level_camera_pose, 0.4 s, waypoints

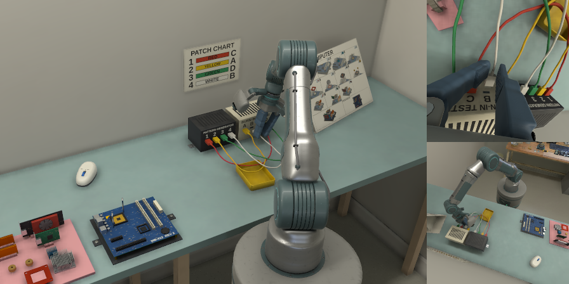R 192 1036 1604, -23 97 -11, -84 -25 -48, 16. Base. Camera 1909, 1 56 83, 100 -2 0
R548759651477597489416475452016 B500500500

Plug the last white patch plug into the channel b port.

R548759652477597489416475452000
